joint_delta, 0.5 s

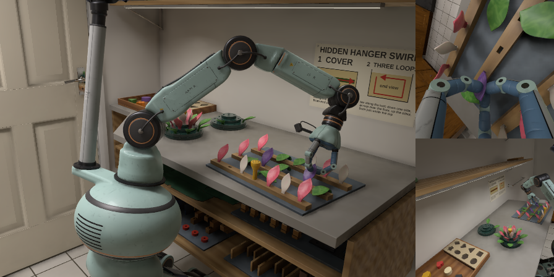R joints 57 39 73 -14 86 -40, 185 -476 54, -53 10 -84, 81 -22 -54, 3, tips 0 -12 133, 7 5 132, -8 5 132. Torso joints 167. Base. Camera -830 -818 499, 77 55 -32, 59 -81 2

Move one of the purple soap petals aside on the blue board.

R500499499500502499497t500501500i499499500m500498499 B500500500
